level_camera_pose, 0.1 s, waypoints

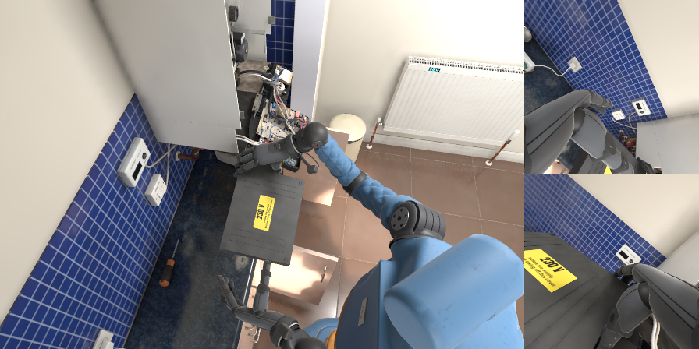R -44 889 587, -35 94 -1, -93 -35 -8, 96, tips 17 -18 120, 30 117 117, 6 109 124, -18 106 121. L -68 783 242, -18 1 98, 88 -44 17, 96, tips 17 13 122, 29 -106 124, 6 -107 125, -18 -107 121. Camera 1302, -3 84 55, 100 4 0
R489722397465594499407465492096t500500500i500500500m500500500r500500500 L483696311482501598588456517096t500500500i500500500m500500500r500500500

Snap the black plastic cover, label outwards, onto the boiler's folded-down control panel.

R497711409468595497406468495096t503526507i500479507m500488501r497499501 L483696310482501598588456517096
